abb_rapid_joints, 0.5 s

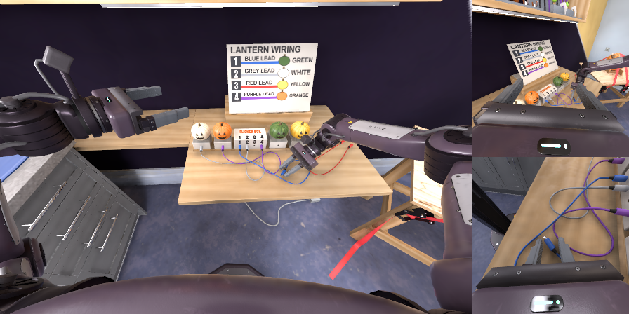R joints 93 37 -126 62 -47 64 -164, 533 -190 16, -29 68 -67, 92 39 -1, 32. L joints 17 50 28 141 -71 0 -87, 452 169 378, 71 -67 -19, -69 -72 -3, 110. Torso joints 680. Base. Camera 133 3 567, 65 3 -76, 4 -100 0
T_ROB_R: MoveAbsJ [92.6,36.5,-126.0,62.4,-47.5,64.3,-164.2], vmax, fine, tool0;
T_ROB_R: g_MoveTo 31.5;
T_ROB_L: MoveAbsJ [17.3,49.5,28.0,141.3,-70.7,-0.1,-87.1], vmax, fine, tool0;
T_ROB_L: g_MoveTo 110.0;
Set_torso [679.9];
Set_base [0.0,0.0,0.0];

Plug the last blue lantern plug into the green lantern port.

T_ROB_R: MoveAbsJ [92.8,36.6,-126.0,62.5,-47.6,64.3,-164.1], vmax, fine, tool0;
T_ROB_R: g_MoveTo 0.0;
Set_base [-0.1,0.0,0.0];
